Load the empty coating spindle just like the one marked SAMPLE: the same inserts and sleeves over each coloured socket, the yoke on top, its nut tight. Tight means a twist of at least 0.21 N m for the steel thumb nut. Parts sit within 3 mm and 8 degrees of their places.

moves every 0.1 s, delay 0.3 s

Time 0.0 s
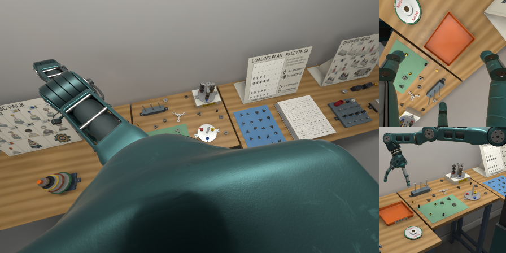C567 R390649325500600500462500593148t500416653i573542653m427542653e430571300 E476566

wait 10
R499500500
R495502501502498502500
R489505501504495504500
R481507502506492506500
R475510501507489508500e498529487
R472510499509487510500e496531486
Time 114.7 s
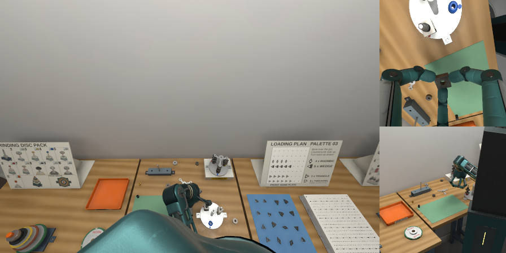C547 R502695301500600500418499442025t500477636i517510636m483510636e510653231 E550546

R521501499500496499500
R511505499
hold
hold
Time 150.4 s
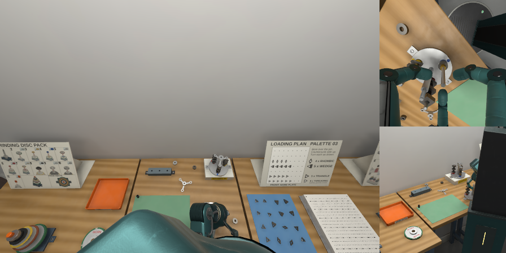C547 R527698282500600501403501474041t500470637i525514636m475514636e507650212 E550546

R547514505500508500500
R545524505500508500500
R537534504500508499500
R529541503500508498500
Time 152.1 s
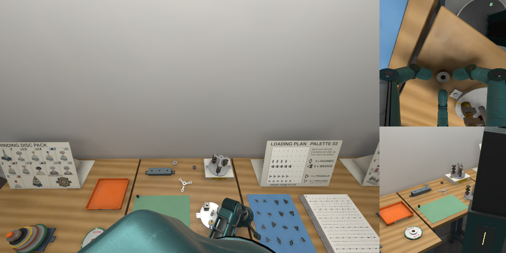C547 R560720284500600500400500502040t500472637i525514636m476514636e505653231 E550546

Rt500503500i496498500m504498500
Rt500503500i496498500m504498500
Rt500504500i496498500m504498500
Rt500504500i500500501m501499500
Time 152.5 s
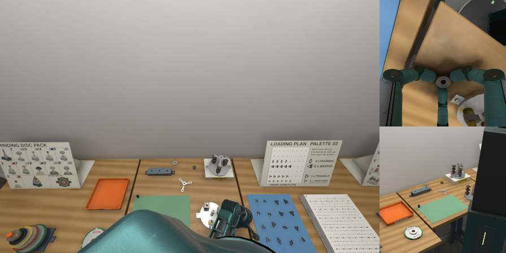C547 R560722285500600501400500503029t500477636i520511636m481511636e505653231 E550546

Rt500500499i499499499m501499499
Rt500501498i495497497m504498497
Rt500503497i492495495m508496495
Rt500505497
R500500500
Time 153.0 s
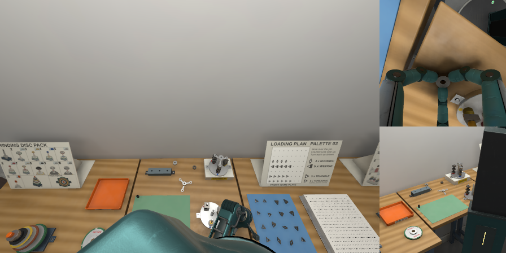C547 R560722285500600501400500503023t500481637i518510637m483510637e505653231 E550546

hold
hold
R500496500
R500490500500499500500
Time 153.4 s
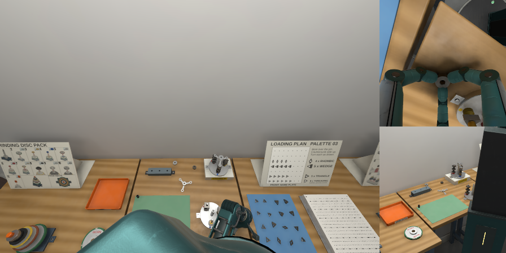C547 R560722284500600500400500503021t500481636i516509636m484509636e505653231 E550546

R499481500500498500500
R497472500500497500500
R490462499500495500500
R483455498500493500500
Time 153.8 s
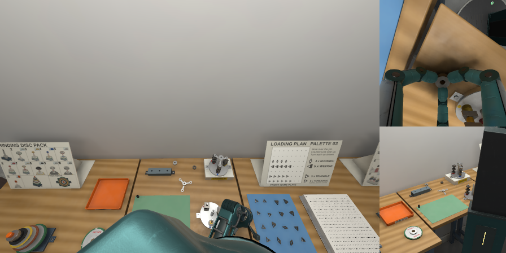C547 R559720284500600500400500502021t500481636i516509636m484509636e505653230 E550546

R474455497499492500500
R466460497499492500500
R458468496500493501500
R454475496500493501500
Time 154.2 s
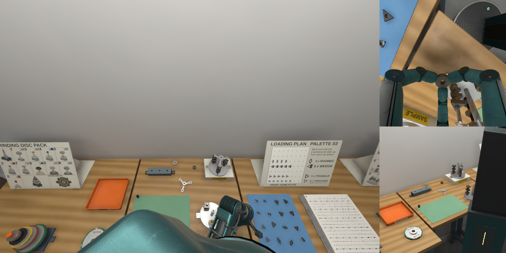C547 R554703284501600501400501493021t500481636i516509636m484509636e503653227 E550546

R455485496500493501500
R461494496499494501500
R474503497
R487508499500498501500
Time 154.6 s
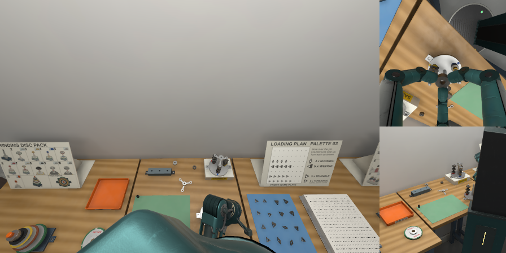C547 R536690283501600501402501482021t500481636i516509636m484509636e504652219 E550546

R495507500
R499503500
hold
R500500500
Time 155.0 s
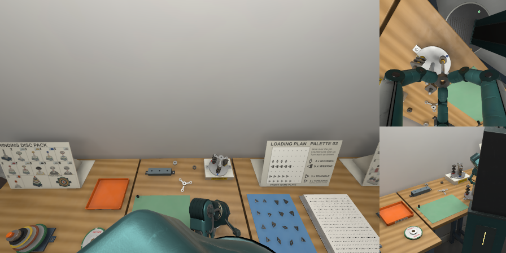C547 R527691282501600500403501478021t500481636i516509636m484509636e508651214 E550546

R500501500
R500508501
R500515501
R500515500
R500513500
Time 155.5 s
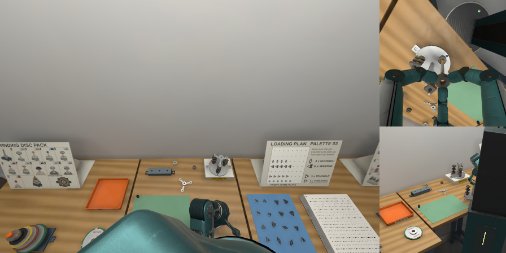C547 R527692282500600500403500477021t500481636i516509636m484509636e508651214 E550546

R500516500
R500521500
R500525500
R500525500t500504498i493495495
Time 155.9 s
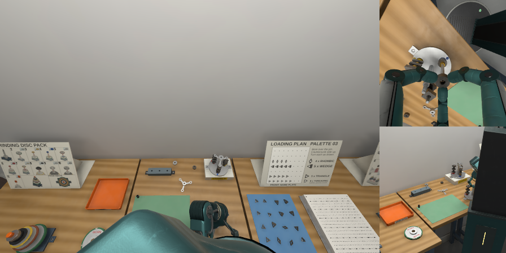C547 R527698282500600500403500478021t500481636i516509636m484509636e507651213 E550546

R500520500
R500513499
hold
R500501500
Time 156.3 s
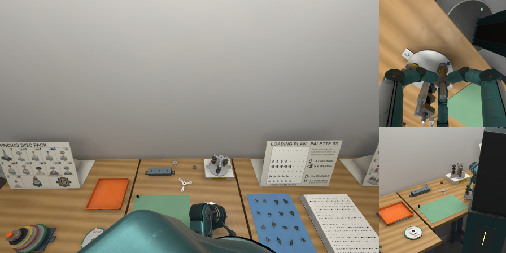C547 R527708282500600500403500477021t500481636i516509636m484509636e507650212 E550546

hold
hold
R500500500t500502499i497498498m503498498
R500501500t500501500i499500500m501500500
Rt500499500i501500500m499500500
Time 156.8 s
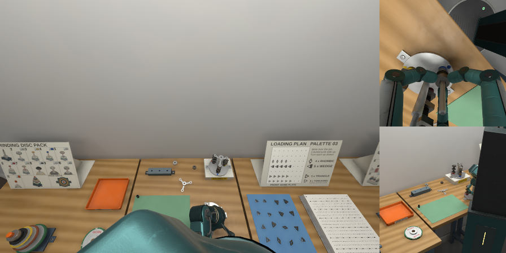C547 R527711282500600500403500478021t500481636i516509636m484509636e507650212 E550546

Rt500498500i501501500m499501500
Rt500497500i502501500m498501500
R500498500t500497500i502501500m498501500
R500490500t500497500i503502500m497502500
R500479500m497502500
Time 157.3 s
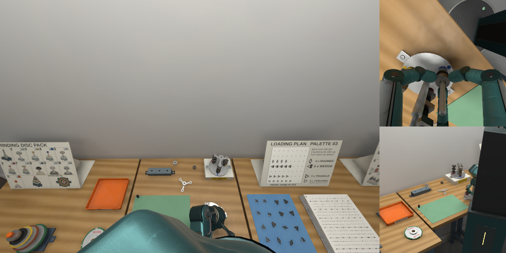C547 R527712282500600500403500477025t500479636i518510636m483510636e507650212 E550546

R500466500i502501500
R497459501t500499500m498501500
R481467506500496500500
R464480512499492500500
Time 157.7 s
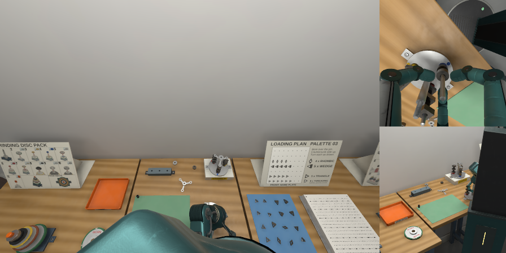C547 R527705282500600500403500478031t500476636i521512636m480512636e507650212 E550546

R454492515499490500500i501500500
R451499517500490500500
R449504517500489501500
R449506517499489501500
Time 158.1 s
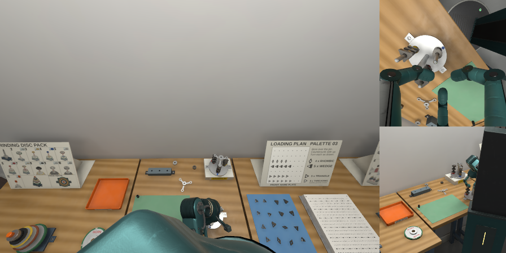C547 R517693286501600500404501470033t500475636i521512636m478513636e511651216 E550546

R449507516499490501500
R450508516500490501500
R450508516500490501500
R450509516500489501500
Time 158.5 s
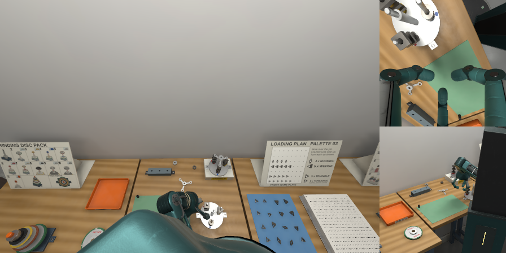C547 R495694293501600500410501456034t500475636i522513636m478513636e512653228 E550546

R450509516500489501500
R451510516500490501500
R451510516500490501500
R452511516500490501500
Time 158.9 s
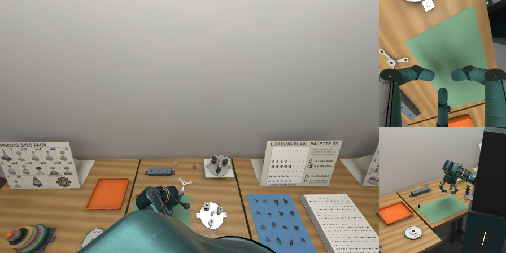C547 R474698300501600500418501442034t500475636i522513636m478513636e503653240 E550546

R452512516500490501500
R452513515500489501500
R452514515501489501500
R454515515501490501500
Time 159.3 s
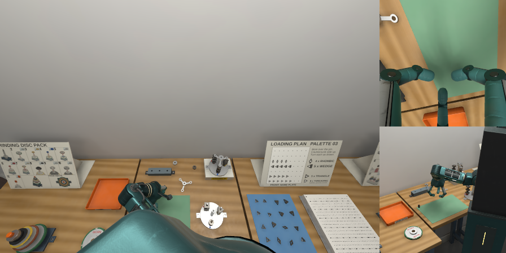C547 R454703308501600500428500431034t500475636i522513636m478513636e491650251 E550546

R459517514500491501500
R466517512500492501500
R478516507501495501500
R490513503501497501500
